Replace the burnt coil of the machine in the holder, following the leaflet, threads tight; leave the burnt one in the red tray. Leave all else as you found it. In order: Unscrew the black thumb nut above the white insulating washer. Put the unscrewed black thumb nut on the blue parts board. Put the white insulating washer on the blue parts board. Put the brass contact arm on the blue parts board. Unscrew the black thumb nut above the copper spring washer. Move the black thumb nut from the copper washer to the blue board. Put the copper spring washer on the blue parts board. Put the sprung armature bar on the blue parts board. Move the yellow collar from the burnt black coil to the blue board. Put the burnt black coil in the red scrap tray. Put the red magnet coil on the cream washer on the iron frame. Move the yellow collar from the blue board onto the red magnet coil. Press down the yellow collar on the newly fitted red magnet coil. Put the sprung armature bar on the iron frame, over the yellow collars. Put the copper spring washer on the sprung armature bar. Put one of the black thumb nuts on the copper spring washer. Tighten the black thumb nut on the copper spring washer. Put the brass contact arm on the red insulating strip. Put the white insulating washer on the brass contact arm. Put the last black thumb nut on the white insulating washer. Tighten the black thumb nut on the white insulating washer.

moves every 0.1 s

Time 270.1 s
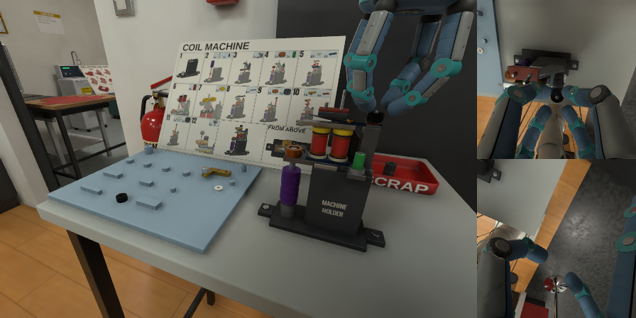C525 R587497278500600500575500434030t500479611i594500611m500522611r407500611e626440217 L537512307495600507584500554022t500518623i518500623m500482623r482500623e468457311 E522524

L500498499502447496500
L499498499503447497500
L499499499503447497500
L500499499502447496500
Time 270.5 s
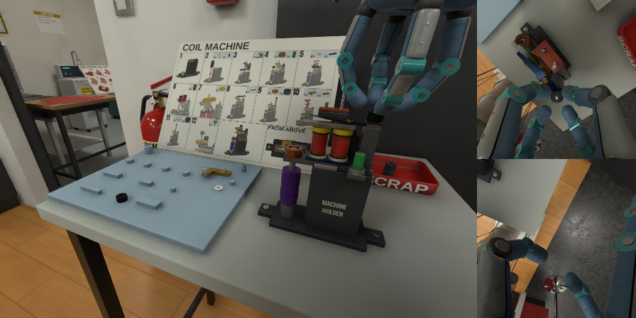C525 R587497278500600500575500434030t500479611i594500611m500522611r407500611e626440217 L537512307495600508529494595022t500518623i518500623m500482623r482500623e468455310 E522524

L500498500502447496500
L499498500502447497500
L499499499502447497500
L500499499503448497500
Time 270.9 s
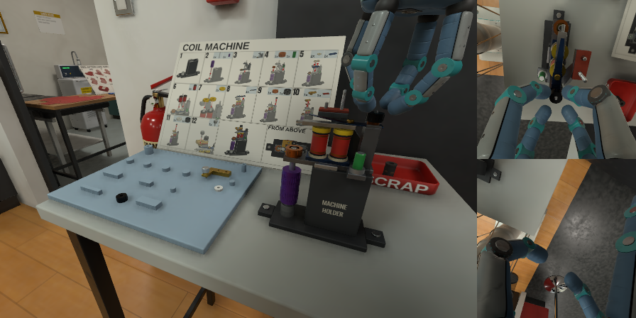C525 R587497278500600500575500434030t500479611i594500611m500522611r407500611e626440217 L537512307496600507443492582022t500518623i518500623m500482623r482500623e468452309 E522524

L500500499503448497500
L500502499502451497500
L499505499501469498500
L499507499501489499500
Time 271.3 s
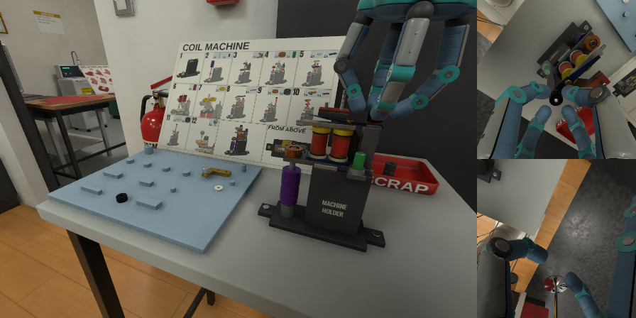C525 R587497278500600500575500434030t500479611i594500611m500522611r407500611e626440217 L537514307495600507408493538022t500518623i518500623m500482623r482500623e468450308 E522524

hold
L500500499
L500499499
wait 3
L499499499
hold
hold
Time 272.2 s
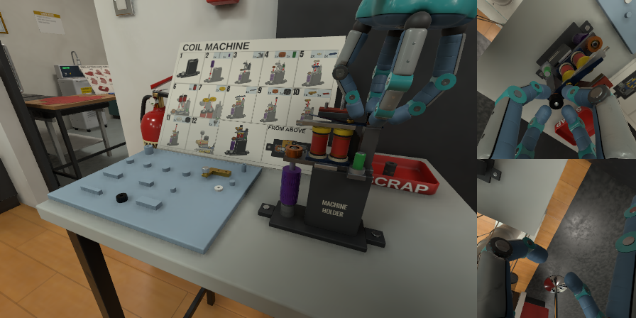C525 R587497278500600500575500434030t500479611i594500611m500522611r407500611e626440217 L537515307495600508408493538022t500518623i518500623m500482623r482500623e469450308 E522524

hold
L500499499500501500500t500495500i495500500m500504500r506500499
L500499499500502500500
L500499499500504500500t500495500m500505500r506500500
L499498499499507500500t500499500i499500500m500501500r501500500
